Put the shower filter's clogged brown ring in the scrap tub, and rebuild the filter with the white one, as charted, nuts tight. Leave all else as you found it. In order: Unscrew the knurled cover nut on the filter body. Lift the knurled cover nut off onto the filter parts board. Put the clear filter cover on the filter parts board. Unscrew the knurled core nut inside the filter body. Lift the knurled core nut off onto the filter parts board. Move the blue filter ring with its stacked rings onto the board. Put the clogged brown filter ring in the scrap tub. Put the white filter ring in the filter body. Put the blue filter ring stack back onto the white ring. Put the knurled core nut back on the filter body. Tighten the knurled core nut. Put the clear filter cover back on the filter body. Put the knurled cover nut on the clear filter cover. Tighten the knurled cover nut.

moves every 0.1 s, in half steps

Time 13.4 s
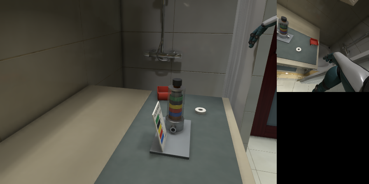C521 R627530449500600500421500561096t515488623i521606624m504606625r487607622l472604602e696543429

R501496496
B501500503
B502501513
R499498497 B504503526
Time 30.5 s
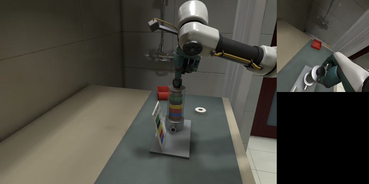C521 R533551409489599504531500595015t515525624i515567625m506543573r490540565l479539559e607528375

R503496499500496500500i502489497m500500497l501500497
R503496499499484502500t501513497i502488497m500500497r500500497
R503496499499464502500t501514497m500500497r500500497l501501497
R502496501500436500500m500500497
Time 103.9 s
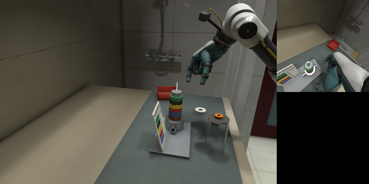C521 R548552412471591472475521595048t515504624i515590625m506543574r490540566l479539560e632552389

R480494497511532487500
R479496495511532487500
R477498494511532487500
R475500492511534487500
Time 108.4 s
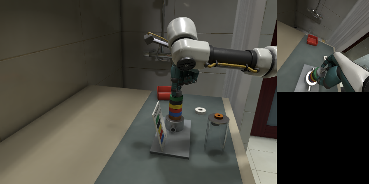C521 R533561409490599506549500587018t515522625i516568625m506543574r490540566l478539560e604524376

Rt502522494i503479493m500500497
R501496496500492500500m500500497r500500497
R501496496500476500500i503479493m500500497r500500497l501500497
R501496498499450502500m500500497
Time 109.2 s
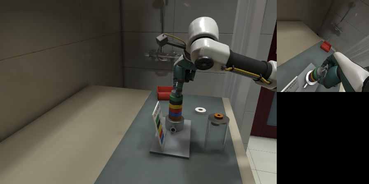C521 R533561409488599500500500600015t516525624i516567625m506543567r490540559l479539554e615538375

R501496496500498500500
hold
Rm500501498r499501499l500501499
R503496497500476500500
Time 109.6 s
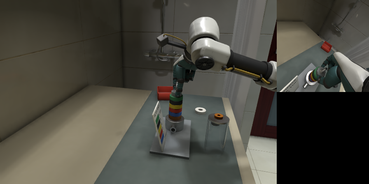C521 R533561409488599500499500600015t516525624i516567625m506544564r490541557l479540552e615538375

R503496499500432500500
R503496499500400500500m500501499r500501499l500501499
R503496499500388500500
R502496501500384500500
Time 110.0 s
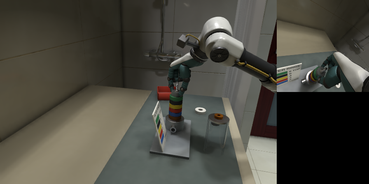C521 R533561409491599493441500581016t516525624i516567625m506545563r490542556l478541551e624547381

R500496500500386500500
R501496498500390500500
R501496498498390499500
R501496498498388499500
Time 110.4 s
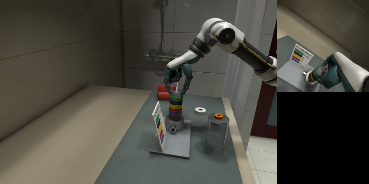C521 R532561409499599489401500513016t516525624i516567625m506545563r490542556l478541551e627548400

R501496498498386499500
R501496498498388499500
R503496499498390499500
R503496499497404501500
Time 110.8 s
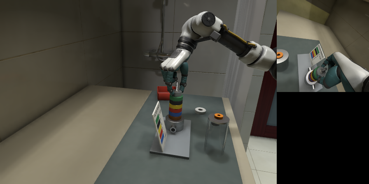C521 R532561409508599492422501437016t516525624i516567625m506545563r490542556l478541551e619536412

R503496499497442501500
R504494499498478499500
hold
hold
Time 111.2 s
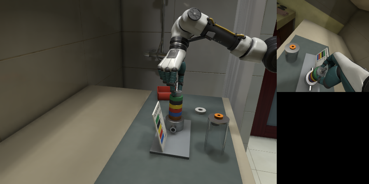C521 R532560409509599492441499419016t516525624i516567625m506545563r490542556l478541551e614530412

Rt500514497i501485496r500501500
R502496501502508501500t500504499i500495499r500501500
R504496501502542501500t500499500i500501500r500499500
R504498501500578500500t501497500i501503500r500499500
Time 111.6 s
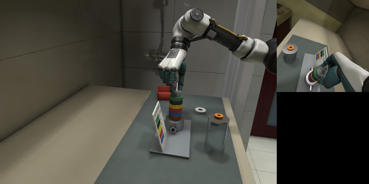C521 R532560409509599492431500427018t516524624i515568625m506545563r490543556l478541551e617534412

R504498501500598500500t500495500i500505500m500500501
R504498499500608500500t500495500i500506500m500499505r500499502l501498502
R504496495500612500500i499506500m500498507r500499506l501498505
R504496495500612500500t499499500i499503500m500498508r500499505l500499504
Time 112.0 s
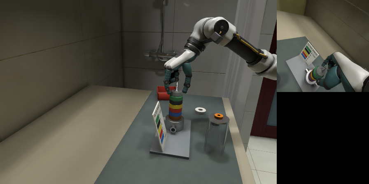C521 R533561410501599488400500494025t516519624i516575625m506544567r490541558l479539553e627546405

R504496495502610501500i499500500m500500506l500500503
R504498495503608499500i500499500m500500504r500500502l500500502
R504498495501608498500m500501503r500500502
R502496494501612498500r500500502l500500502
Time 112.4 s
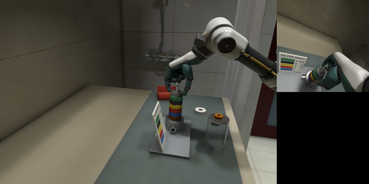C521 R533560410492599490427500568025t515519624i515575625m506543573r490541562l478539557e626548385

R502498494501614498500r500500502
R503498492503614499500r500500502l501500502
R503496492503612499500r500500502
R500494494501606498500r500500502
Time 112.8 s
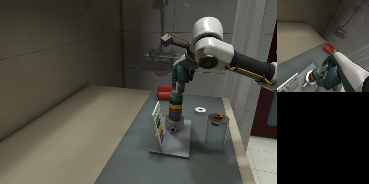C521 R533561409488599500500500600026t515519624i515575625m506544574r490541565l479539559e615538375

R501494496501588498500l500500501
R503494497500552500500
R505496497500518500500
R505498497500502500500
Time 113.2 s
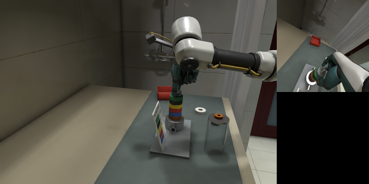C521 R533560409489599505541500591026t515519624i515575625m506544574r490541566l479539560e607528375

hold
Rt500505500i500495500
hold
Ri500495500
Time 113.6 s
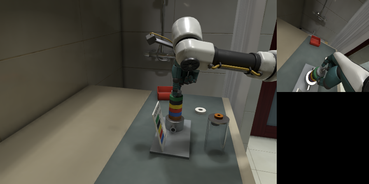C521 R533560409489599505540500591021t515522624i515572625m506544574r490541566l479539560e607528375

Rt500504500i500495500
Rt500499500i500495500
Rt500499500i500499500
R503496499500488500500t500504499i500496499m500500499r500500499l500500499
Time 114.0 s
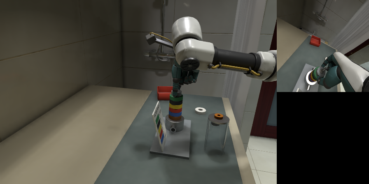C521 R533560409489599505540500592019t515522624i515569626m506544574r490541566l479539560e607528375

R501496498500452500500t501509499i501492498m500500497r500500497l500500498
R503496499500420500500t501512498i501489497l501500497
R504496499499402502500t501510498m500500497r500500497
R502496501499394502500t500510498i501487497m500500497r500500497l501501497
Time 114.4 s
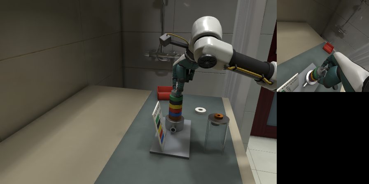C521 R533561409488599497482501598016t516525624i515568625m506544571r490541563l479539557e616539376

R502496501500386500500i502488497m500500497
R502496501502386501500m500500497r500500497l500500498
R500496500502386501500m500500497r500500497l500500498
R500496500500390500500
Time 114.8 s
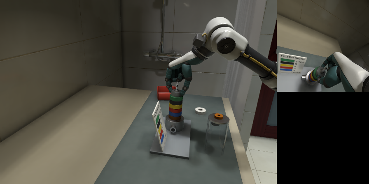C521 R533560409494599490415500553016t516525624i516568625m507544567r490540559l479540554e626549387

R501496498500392500500m500500497r500501497l500501498
R501496498500390500500
R501496498498388499500m500500497l500501498
R501496498498388499500m500501498r499501499
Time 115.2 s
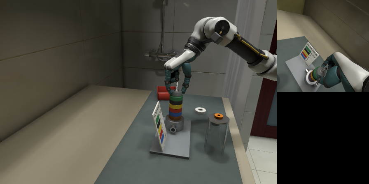C521 R533560409503599489403500476016t516525624i515568625m507544564r490541557l478541552e626545406

R501496498498390499500
R501496498498392499500
R501496498498414499500t499511497r500501499l500501499
R503496499498454499500
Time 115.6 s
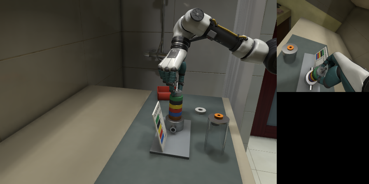C521 R532560409509599493439500420017t516525624i516567625m507545563r490542556l478542551e615532412

R503496499498486499500
R504496499
hold
Rt500506499i501494499
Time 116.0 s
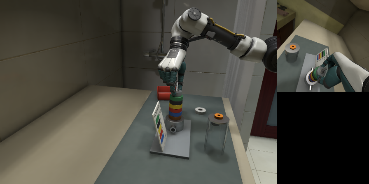C521 R533560409510599492441499419016t515525624i516568625m507545563r490543556l478542551e614530412

Rt501500500i500499500
R503496499502520501500t500498500i500502500
R503496499502560501500t500496500i500503500
R504496499500592500500t500496500i500504500
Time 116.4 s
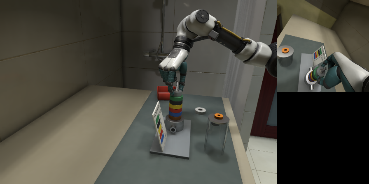C521 R532560409507599491421500439021t515522624i516571625m507545563r490543556l478542551e618535412

R506498500500608500500
R505496497500610500500
R504496495500610500500t500499500i500502500m500499504r500498503l500499501
R502498494500610500500t500499500m500498507r500498506l501498505
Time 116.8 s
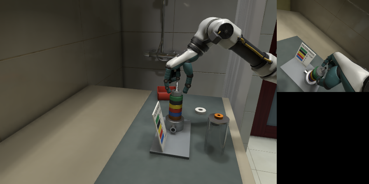C521 R533560410498599488401500515024t515520624i516574625m507544565r490542557l478541551e628547403

R502498494500610500500m500498508r500499505l500498504
R504498495503608499500m500500506r500500503l501498506
R504498495503610499500m500501504r500500502
R502498494501612498500m500501503r500500502l501500504
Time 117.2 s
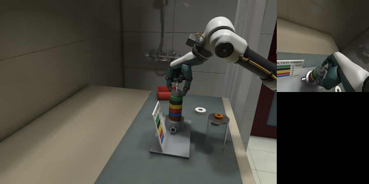C521 R533560409490599492442500581025t515519624i516574625m507544573r490541562l479539557e625548383

R502496494501614498500r500500502l500500502
R502496494501616498500r500500502l500500502
R500496494503608499500r500500502
R502496494503602499500r500500502
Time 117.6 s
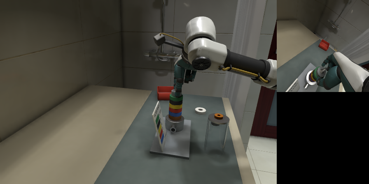C521 R533560409488599502519500598025t515519624i516574626m506544574r490541565l478539560e613536375

R504494495501570498500
R505494497500532500500r500499501
R504494499500508500500
hold
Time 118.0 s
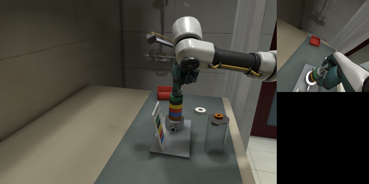C521 R533560409489599505541500591025t515519624i516574626m506544574r490540566l478539560e607528375

hold
R501498496
hold
hold
R499498496
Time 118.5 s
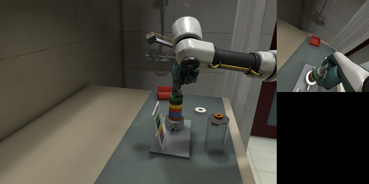C521 R533560409489599505541500591025t515519624i516574626m506544574r490540566l478539560e607528375

hold
hold
hold
R503496499t500505500i500495500
hold
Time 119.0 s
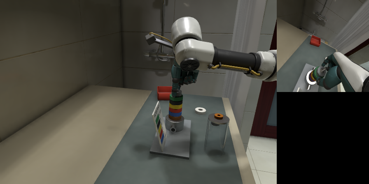C521 R533560409489599505541500591022t515521624i516572626m507544574r490540566l478539560e606527375

hold
Rt499504500i499498500
R503496499500498500500i499500500
R503496499500492500500t500503500
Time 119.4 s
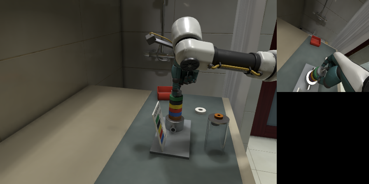C521 R533560409489599505539500592018t515524624i515571626m507544574r490540566l478539560e606527375

R503496499500462500500i500495499
R504496499500426500500t500506498i501490498m500500498r500501498l500501498
R504496501500402500500t501510498i502486497m500500497r500500497l501500497
R504496501500392500500i502488497m500500497l501501497
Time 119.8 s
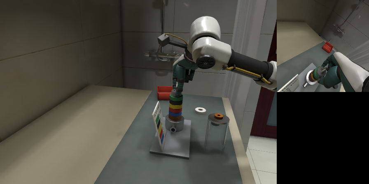C521 R533560409489599498486501599016t516525624i515569625m507544572r490540564l479539558e615539376

R504496501500388500500t500511497i502488497m500500497r500500497l501501497
R502496501500386500500m500500497r500500497
R502494501499388502500t499511497m500500497l500500498
R500494500499388502500m500500497r500500497l500500498
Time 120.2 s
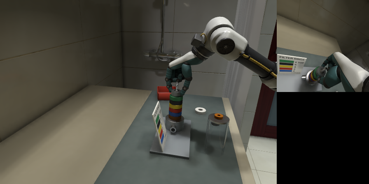C521 R533560409494599490417500556016t516525624i515569625m507544568r490540561l479540555e626548386

R500494500500390500500
R500494500500392500500m500500497r500501497l500501498
R500494500500390500500
R501494498498390499500m500500497r500501498l500501498
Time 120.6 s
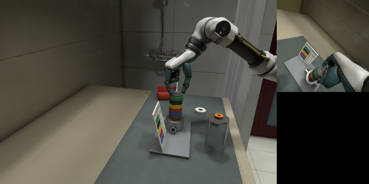C521 R533560409503599490402501480016t516525624i515569625m507544565r490541558l478541553e627546405

R501494498498388499500
R500494500498388499500
R501492498496408499500m500501499r499501499
R503492499496448499500
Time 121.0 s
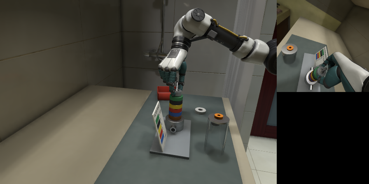C521 R533560409510599493439500421016t516525624i515568625m507545563r490542557l478541552e616532412

R503492499498482499500
hold
hold
Rt500507499i501493499
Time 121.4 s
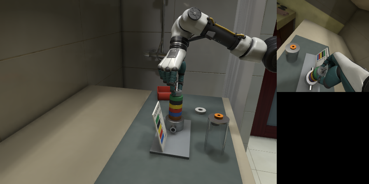C521 R533560409510599493441500419017t515525624i515569625m507545563r490542556l478542551e614530412

R502494501500508500500t500501500i500499500
R502494501502544501500t500498500i500502500
R504496499502582501500t500496500i500504500
R507496498500604500500t500496500i500504500
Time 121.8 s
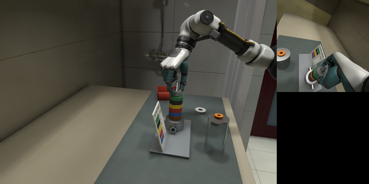C521 R533560410506599490414500448021t515523624i515572625m507545563r490542556l478542551e620537412

R505498497500610500500
R503498497500612500500
R502498494500610500500t500499500i500501500m500499503r500499502l500499502
R504498495500608500500t500499500m500499507l500499504
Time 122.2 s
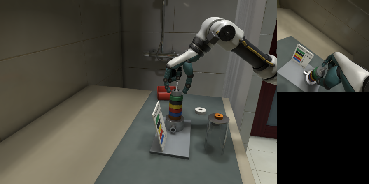C521 R533560409497599488404500527024t515520624i515574626m507544564r490541557l478541552e628548400

R504498495500608500500m500498507r500499506l500499503
R504498495503610499500t500499500m500499507r500499504l501498503
R504498495503612497500t500499500m500500505l501498503
R502498494501614498500r500500502l501499504
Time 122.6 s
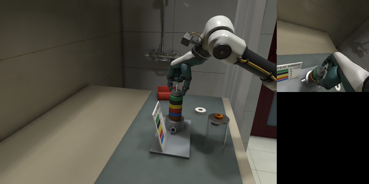C521 R533560409489599494452500588024t515519624i515574626m507543573r490540562l478539557e624547381

R502498494501614498500r500500502
R502498494501612498500r500500502
R502498494501606498500r500500502l500500501
R502496494501586498500r500500502
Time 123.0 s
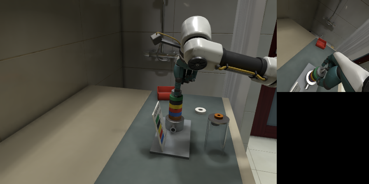C521 R533560409488599503528500596025t515519624i515574626m507544574r490540565l478539559e611533375

R503494497501546498500r500500502
R504494499500514500500
R505496497500502500500
hold
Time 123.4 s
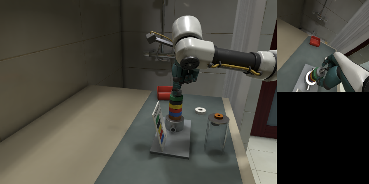C521 R533560409489599505541500591025t515519624i515574626m507544574r490540566l478539559e607528375

hold
Rt500505500i500495500
hold
Ri500495500
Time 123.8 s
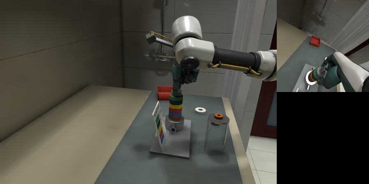C521 R533560409489599505541500591020t515522624i515571626m507544574r490540566l478539559e606527375

Rt500499500i500494500
Rt500502500i500496499
R503496499500492500500t500507499i500492498m500500498r500500498l501501499
R501498498500460500500t501513498i501489497m500500497r500500497l501501497
R501498498499426502500
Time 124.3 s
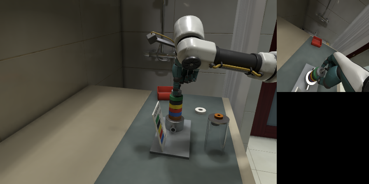C521 R533560409489599503530500596018t515523624i515569625m507544572r490540565l479540558e609531375

R503496499499404502500t501512497i502488497m500500497r500500497
R504496501500392500500m500500497r500500497l501500498
R502496501502386501500t500511497i502487497m500500497l500500498
R500496500502384501500m500500497r500500497l500500498
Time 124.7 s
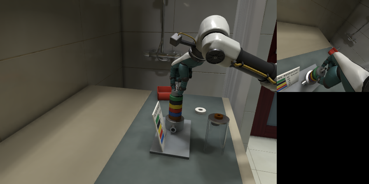C521 R533560409490599494456501590017t516524624i515569625m507544569r490540561l479540555e622545379

R500496500500386500500t499511498m500500497l500500498
R500496500500388500500m500500497r500501497l500501498
R501496498499392502500
R501496498500392500500m500501497r500501498l500501498
